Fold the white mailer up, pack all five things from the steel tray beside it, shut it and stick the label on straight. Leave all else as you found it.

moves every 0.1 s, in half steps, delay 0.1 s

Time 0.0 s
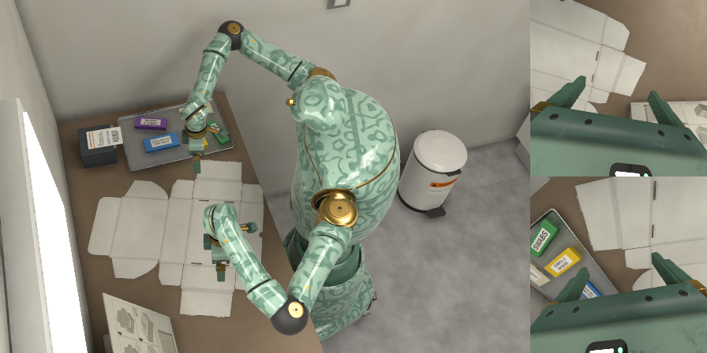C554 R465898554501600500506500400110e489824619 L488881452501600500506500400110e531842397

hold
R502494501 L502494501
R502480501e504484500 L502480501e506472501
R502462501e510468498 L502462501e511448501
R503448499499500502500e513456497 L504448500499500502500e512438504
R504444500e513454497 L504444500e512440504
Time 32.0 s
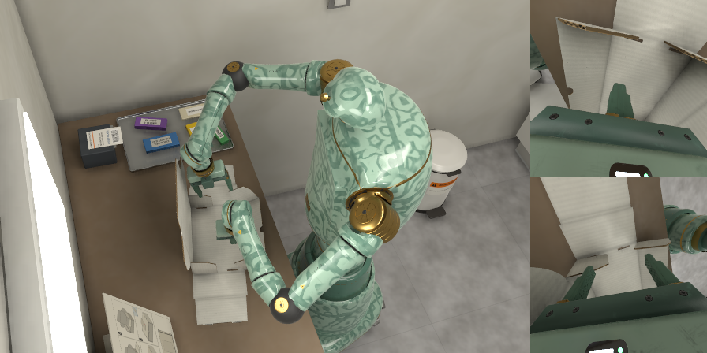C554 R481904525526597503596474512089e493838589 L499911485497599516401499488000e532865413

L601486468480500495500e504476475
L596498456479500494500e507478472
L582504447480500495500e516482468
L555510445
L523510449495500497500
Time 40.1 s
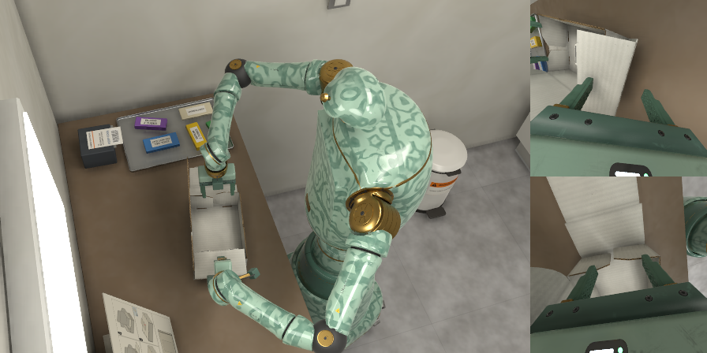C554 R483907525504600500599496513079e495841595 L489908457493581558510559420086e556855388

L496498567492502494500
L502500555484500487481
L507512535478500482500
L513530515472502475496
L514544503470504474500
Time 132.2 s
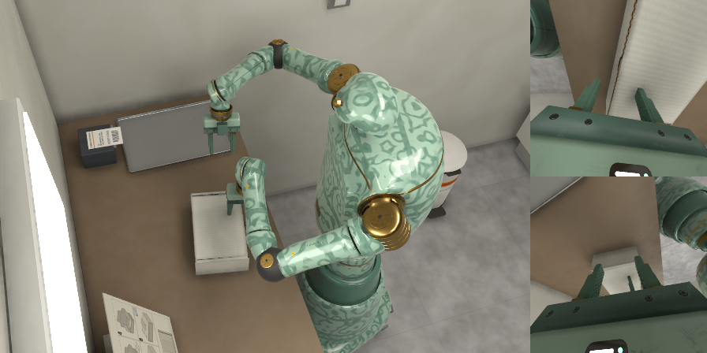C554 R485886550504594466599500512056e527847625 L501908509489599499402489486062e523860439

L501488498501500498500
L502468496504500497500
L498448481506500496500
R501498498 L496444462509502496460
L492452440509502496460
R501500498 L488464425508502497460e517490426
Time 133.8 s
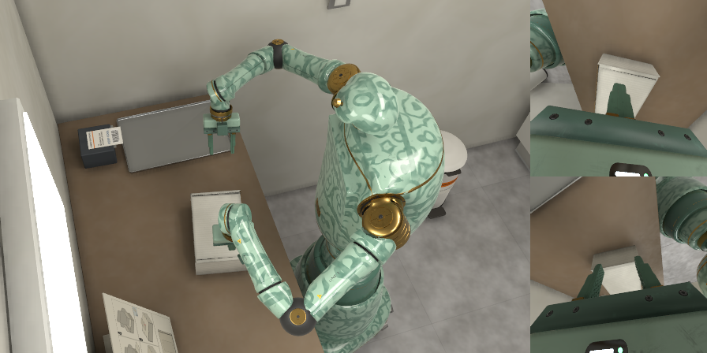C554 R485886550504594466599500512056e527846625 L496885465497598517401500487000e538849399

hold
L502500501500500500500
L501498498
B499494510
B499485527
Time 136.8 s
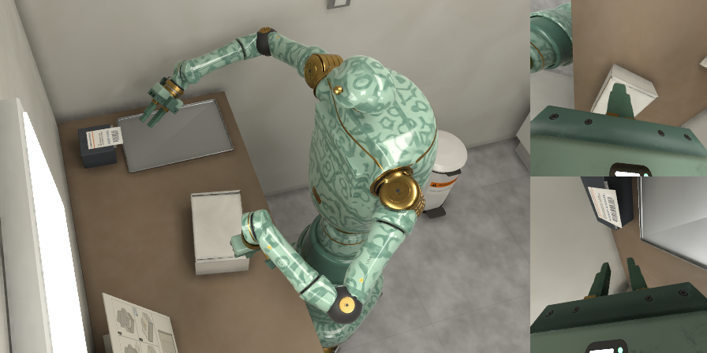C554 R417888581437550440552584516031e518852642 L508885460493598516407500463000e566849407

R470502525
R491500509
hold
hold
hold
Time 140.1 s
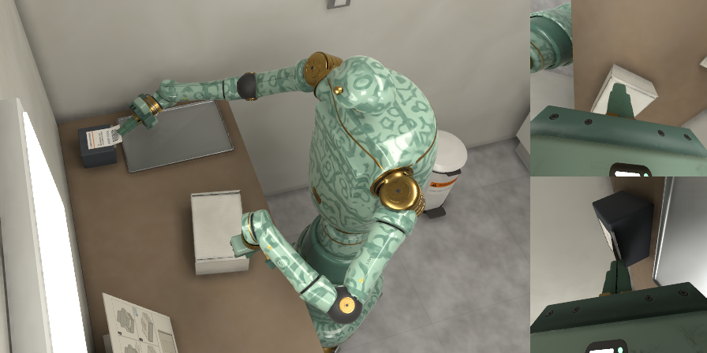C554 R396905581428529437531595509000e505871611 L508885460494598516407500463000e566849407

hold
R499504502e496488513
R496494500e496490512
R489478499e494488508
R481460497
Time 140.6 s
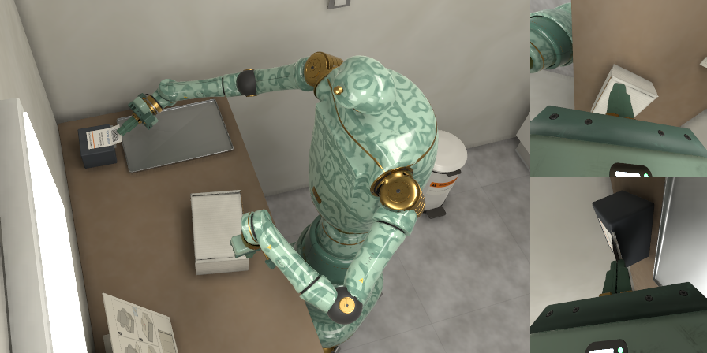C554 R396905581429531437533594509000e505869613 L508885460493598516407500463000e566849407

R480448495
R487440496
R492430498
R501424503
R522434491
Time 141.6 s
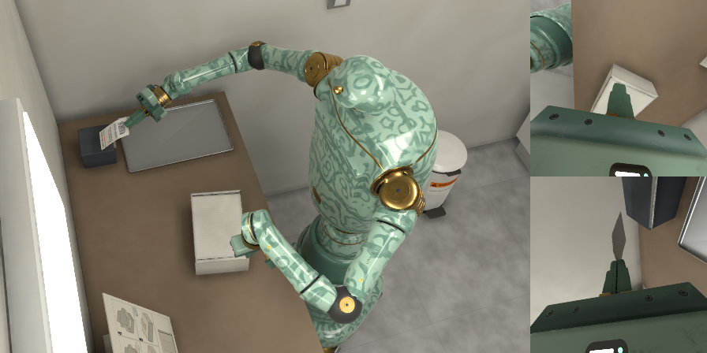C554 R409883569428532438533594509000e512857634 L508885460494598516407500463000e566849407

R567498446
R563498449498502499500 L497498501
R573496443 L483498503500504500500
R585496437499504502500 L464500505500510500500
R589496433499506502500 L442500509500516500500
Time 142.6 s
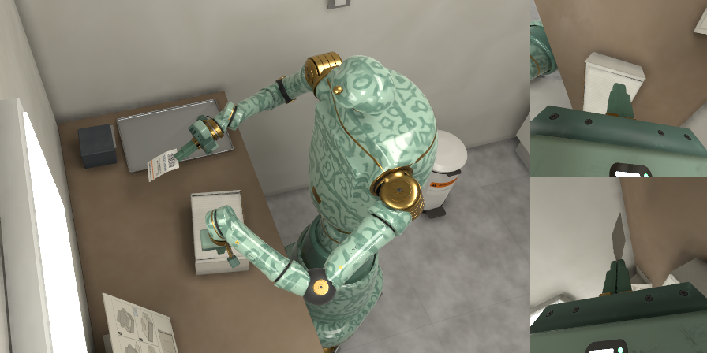C554 R452881537424531443534594506000e536886623 L486885463498598517402501482000e551848419

R588502423500504500500 L477498502
R586504422500504500500e568546409
R586508418e574538405
R583510414500502500500e574526410
R580510417500502500500
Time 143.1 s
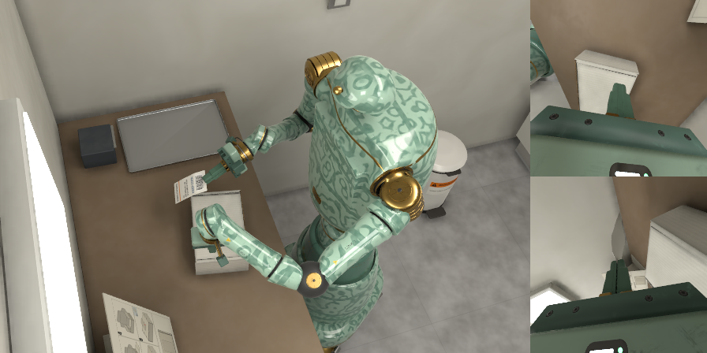C554 R475882517422531446534594505000e554899600 L482885463498599517401500486000e546848424

R577510422
R563506436
R546504453
R523504476
R508500493 L499500502
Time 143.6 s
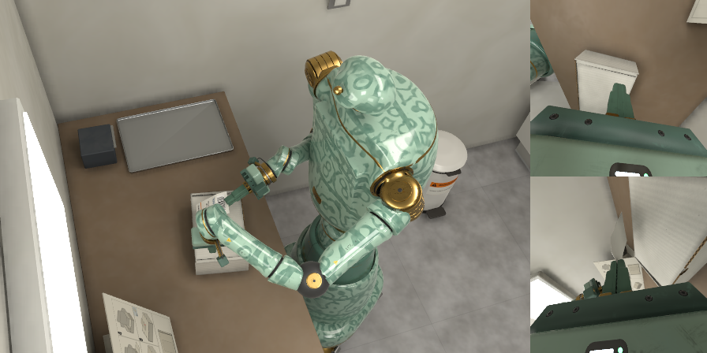C554 R491884501422531446534594505000e569900584 L482885463498599517401500486000e547848424

hold
hold
R500500500
hold
R499502502
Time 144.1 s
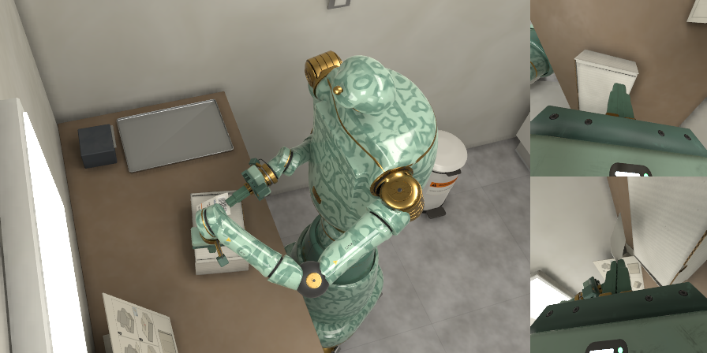C554 R491884501422531446534594505000e570900584 L482885463498599517401500486000e546848424

hold
hold
R502504501
R501526507500504500500
R501548512500506500500 L500500504
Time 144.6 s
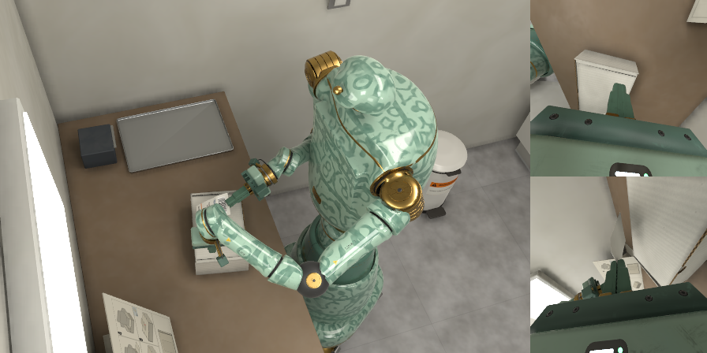C554 R491885501422531446534594505000e570900584 L482885463498599517401500486000e546848424

R503554508 L496504521497500501500
R504546504 L490510542494500499500
R510542503 L482518567492502498500e466506555
R516538504 L476522589489502499500e459508573
R517532502 L476524598487500500500
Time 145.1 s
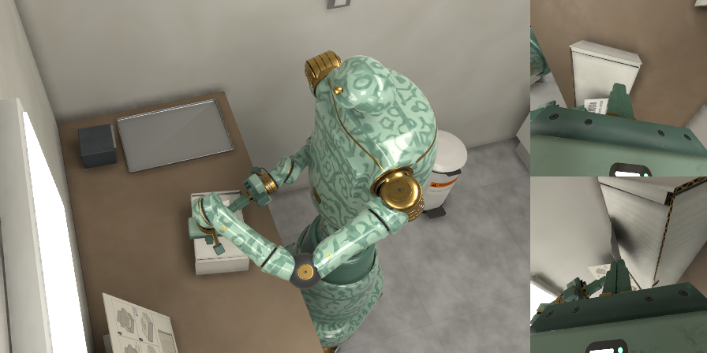C554 R492898502420531448534594504000e574899589 L479888473499599513401501486000e542848430

R514524503 L478524598485500499500
R508514502 L477528596487502500500
R504506500 L479526583488502501500
Re467504521 L487518554493500501500
Re429506539
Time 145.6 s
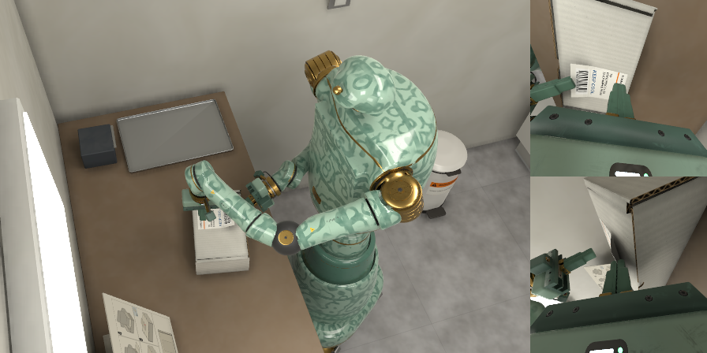C554 R495903503420531448534594504000e577898591 L472895497500600501401500487000e532848453

R500498500e411504545
Re404498539
R499498497e401494533
R499498497498498499512e402488527 L501500503
R498494499e429490516 L498530508
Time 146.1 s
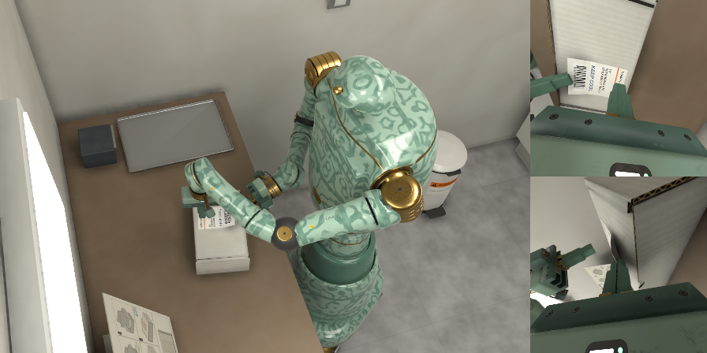C554 R495902503420531449534594504003e556899600 L472895498500600501401500487000e531848456

R496488500500500500500e466494505 L496564516498500499500
R498490499 L497564514
R502492501500498500500 L499538506
R521492502496490498500 L500516500
R547490504493480496500
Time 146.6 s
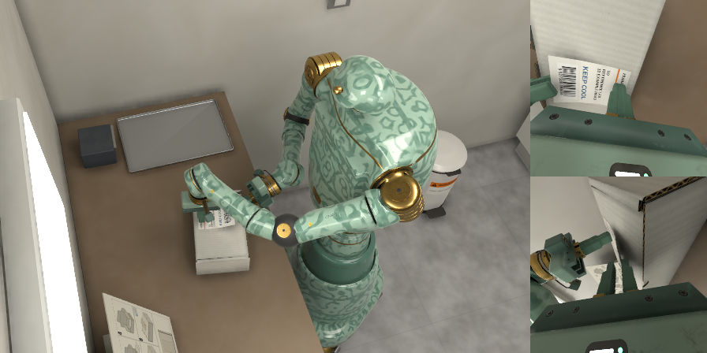C554 R495900503421531448534594504012e546897602 L471906500500600500401500487000e532852461

R562498506491474491500
R564510507490472488500
R552526508494478490500e507482548
R538542508497486492500
R517552506
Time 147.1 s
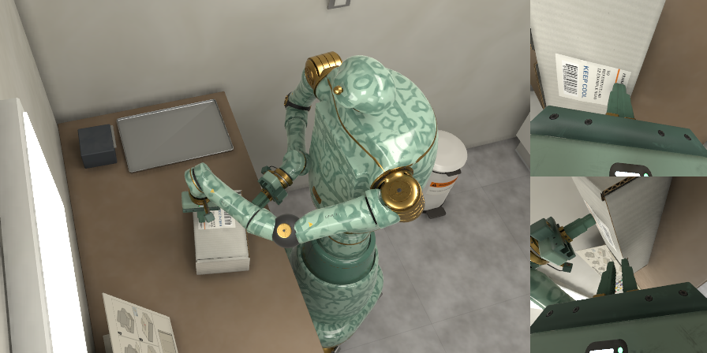C554 R509903505435533431541591505012e547893614 L471906500500600500401500487000e532852461

R501558503
R487542500
R479518496
R483502498
hold
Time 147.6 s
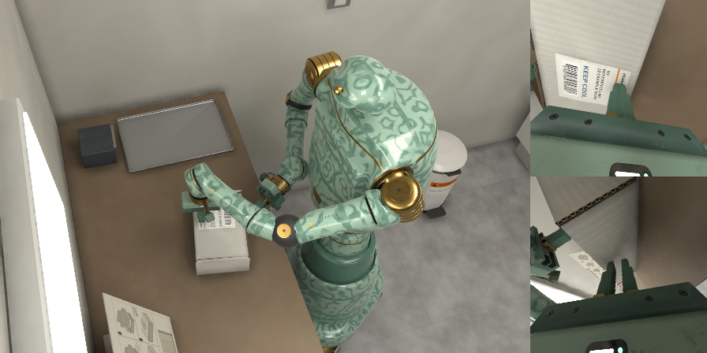C554 R508913505437533430542591505012e548892616 L471906500500600500401500487000e532852461

R497498501
hold
L503508499
L511508501
L526508502
L545508504
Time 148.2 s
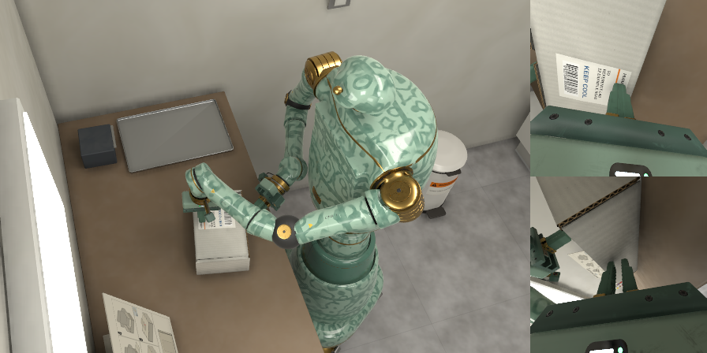C554 R507913505437533430542591506012e547892616 L472906500499600500401499487000e532852460

L560508505
L566508506
L568508507
L568506507
L568506507
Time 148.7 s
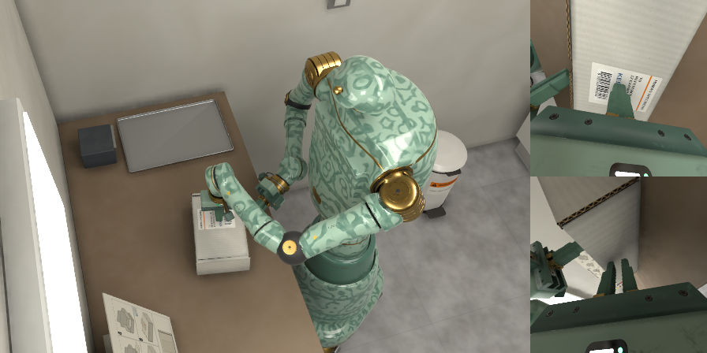C554 R507913505437533430542591506012e547892616 L486906502498600500401498487000e537857451

L558506504
L545504504
L526504502
L513504500
hold
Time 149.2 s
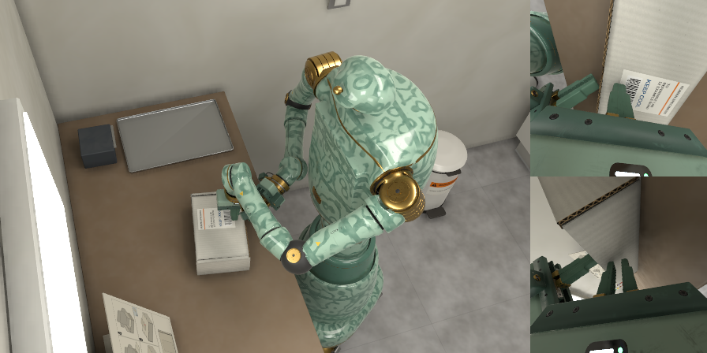C554 R507913505437533430542591505012e547892616 L497907503499600500401499487000e539859445

hold
R507498521497496492500 L503480499501500498500
R513494546497492483500 L505458494503500499500e496480487
R513490578496488478500 L507444468504500500500
R506488599495486475500 L512448439507500499500
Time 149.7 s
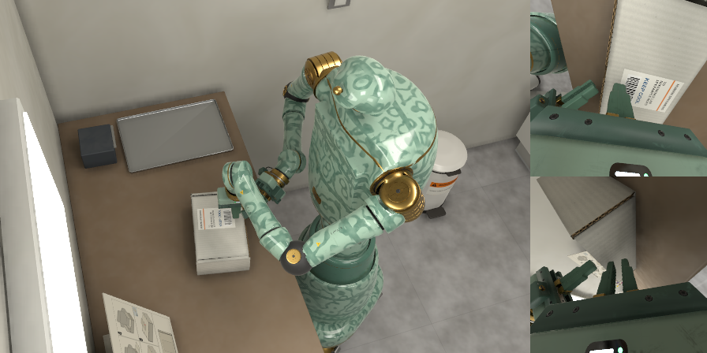C554 R509912512442537427548587506012e546889622 L498901502499600501401499487000e539857443

R495482609495488475500 L517456412509500500500
R482478607495490479540 L520464401509500500540
R471470604495492484540e464360585 L522466393506500501540e556490414
R463464596496492489540e471364564 L522468397506500501540
R464466576497494492540e480386544 L518476415504500500533
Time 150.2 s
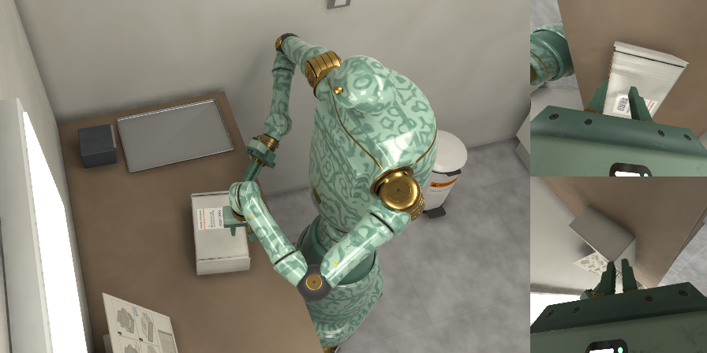C554 R504906540457543421563577508012e537859648 L503891479498600508401499487046e549852423

R472474555497496492540 L512482435504500497500
R473478549498498495528e478416513 L512484445503502499500
R476480548500498496500e450400497 L511484447504500500500
R478480545498498495500e420380476 L511484447
R479478538496498494500e418384463 L510486449503500499500
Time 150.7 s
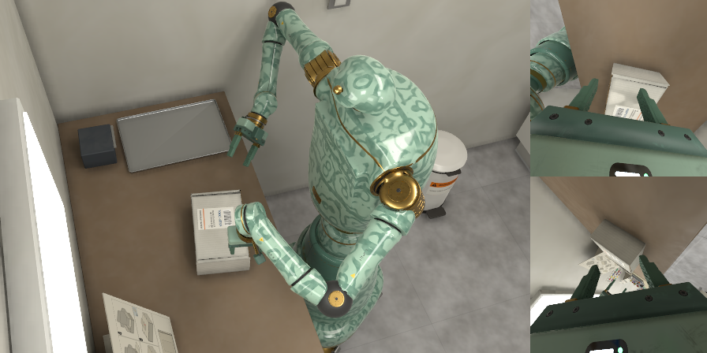C554 R496899554462545419567573509070e529831654 L506886463498599513401500487070e560850411

R485482526 L506490465
R494492513498498499500
R500498504
hold
hold
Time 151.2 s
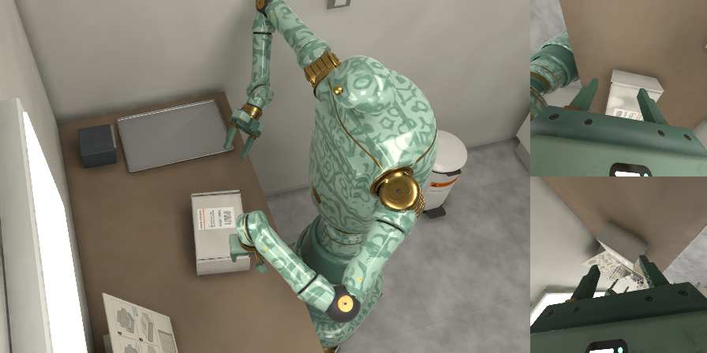C554 R494897559465545418569572509070e518815648 L507884457498599514401500487070e564848408

hold
hold
R503498499 L501500498
L501500498
hold
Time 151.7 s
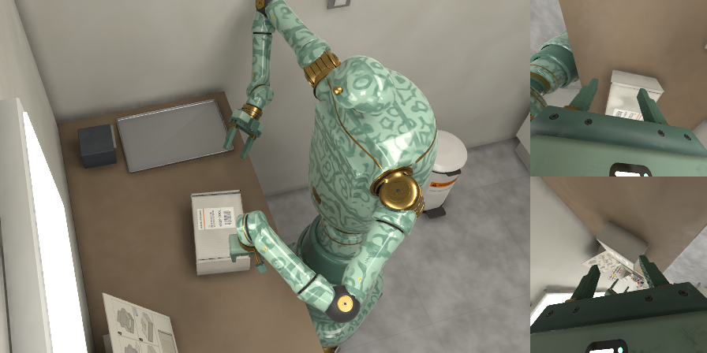C554 R494897559464545418569572509070e518815648 L507884457498599513401500487070e564848408

hold
hold
hold
hold
hold
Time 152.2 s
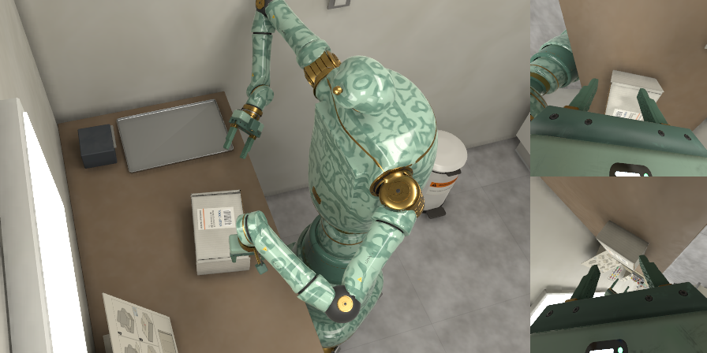C554 R494897559464545418569572509070e518815649 L507884457498599513401500487070e565848408

hold
hold
hold
hold
hold
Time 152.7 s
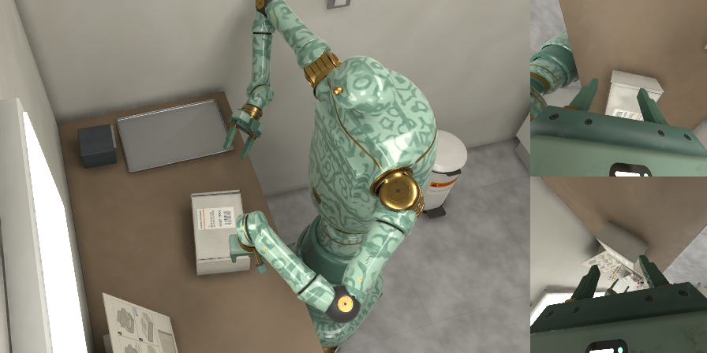C554 R494897559464545418569572509070e518815649 L507884457498599513401500487070e565848408

done
